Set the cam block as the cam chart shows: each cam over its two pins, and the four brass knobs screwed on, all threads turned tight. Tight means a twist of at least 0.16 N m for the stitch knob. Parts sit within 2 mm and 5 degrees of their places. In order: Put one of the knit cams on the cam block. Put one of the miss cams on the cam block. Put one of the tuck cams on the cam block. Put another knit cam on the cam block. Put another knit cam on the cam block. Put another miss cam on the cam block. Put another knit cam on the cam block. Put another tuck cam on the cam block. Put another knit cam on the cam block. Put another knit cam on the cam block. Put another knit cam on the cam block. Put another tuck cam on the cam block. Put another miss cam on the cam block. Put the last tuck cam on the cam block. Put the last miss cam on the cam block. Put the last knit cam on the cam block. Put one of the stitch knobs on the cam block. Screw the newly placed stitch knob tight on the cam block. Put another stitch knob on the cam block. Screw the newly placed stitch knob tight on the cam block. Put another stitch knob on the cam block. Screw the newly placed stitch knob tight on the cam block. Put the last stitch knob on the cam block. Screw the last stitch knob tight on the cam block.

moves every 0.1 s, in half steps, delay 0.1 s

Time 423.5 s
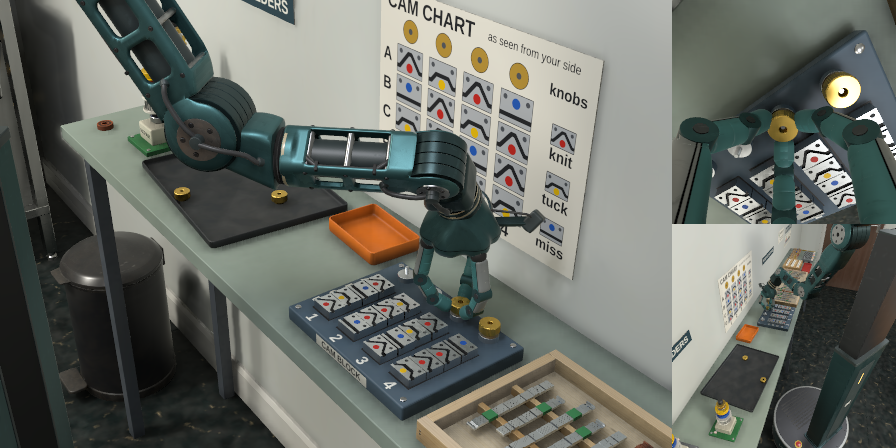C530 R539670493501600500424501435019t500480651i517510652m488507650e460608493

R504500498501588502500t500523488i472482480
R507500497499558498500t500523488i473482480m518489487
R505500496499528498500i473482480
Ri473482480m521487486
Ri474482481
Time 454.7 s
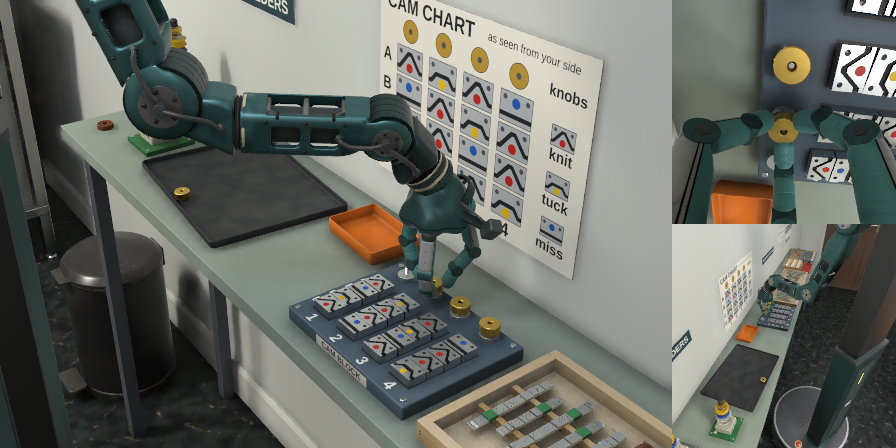C530 R532669504500600500402500482020t500481652i515509651m484509651e450599500

Rm511494495
Rt500505498i493496496m507496497
R500498500500496500500t500501499i498499499m502499499
R500498500500486500500t500499500i501500500m500500499
R499496498500468500500t500499500m499501500
R499496498499446498500t500498500i501501500m499501500
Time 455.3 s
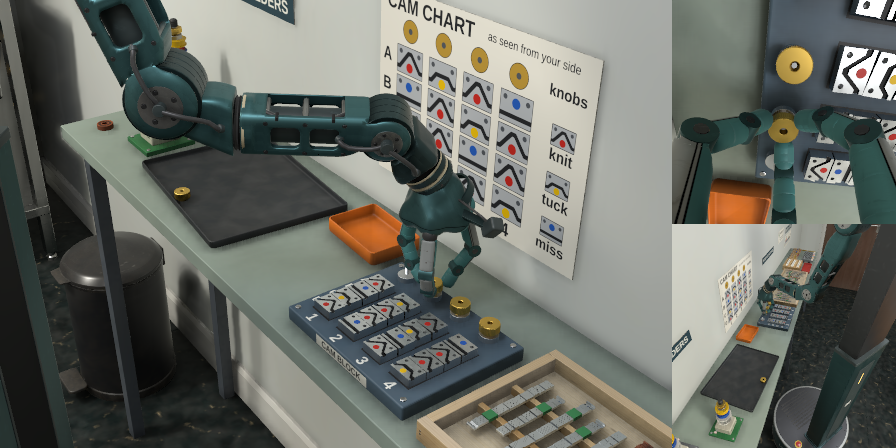C530 R532669504500600500406500466024t500479652i517510652m482510652e450599500

R500496500498422496500i502501500m498501500
R500496500498406496500t500498500i503501500m498501500
R502496499498394492500t500498499
R501500497497388490500t500499500
R501500497495386489500t500499500i502501500m498501500
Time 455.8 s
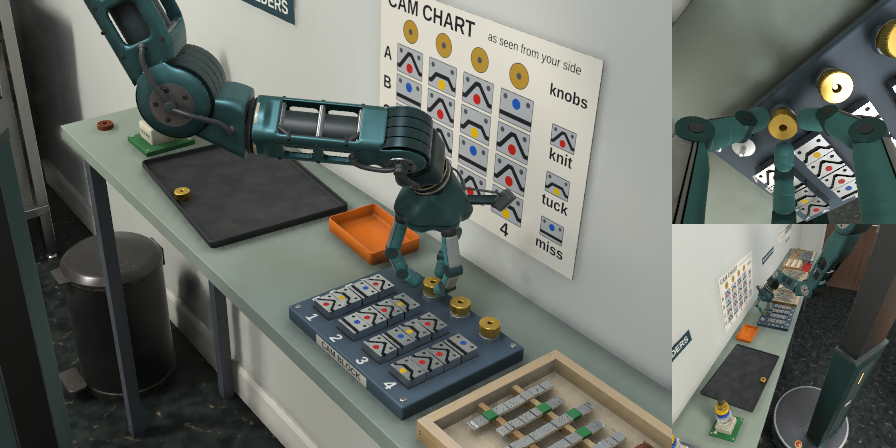C530 R532668504507600500470502404030t500476652i519511652m480511652e457596496

R500498500491384491500t500499501i502501501
R500500500489384492500t500498501i502501501m498501501
R500500500488386493500i502501501
R501500502487386495500t500499500
R501498502486386498500
